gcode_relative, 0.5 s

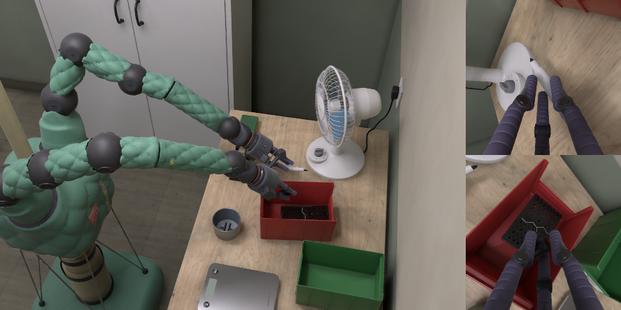R 815 52 171, 64 26 -72, 77 -18 62, 21. L 787 249 71, 83 -1 -56, -29 -86 -42, 20. Camera 887 -925 1468, -16 64 -75, 98 22 -2

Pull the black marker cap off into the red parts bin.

T1 G91 G1 X5.8 Y2.6 Z0.1 A-2.4 B-1.5 C0.3 S0.1
T2 G91 G1 X-0.4 Y0.0 Z-27.4 A-0.1 B0.2 C0.0 S33.1
